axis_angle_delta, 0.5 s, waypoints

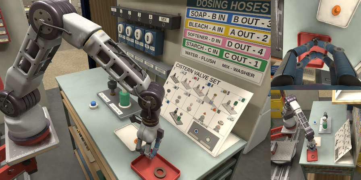R 662 -438 67, 0 1 -100, 94 34 0, 7, tips 19 -12 146, 18 12 147, -18 7 146, -18 -5 146. Camera 350 -830 621, 47 73 -49, 84 -54 0

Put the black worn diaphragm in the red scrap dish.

position: 0.0 -0.5 -0.8; rotation: -0.15 0.02 -0.99 1.5; gripper: 0.0; thumb: 0.0 0.6 -0.2; index: 0.0 -0.9 -0.4; middle: 0.0 -0.7 -0.3; ring: 0.0 0.7 -0.3
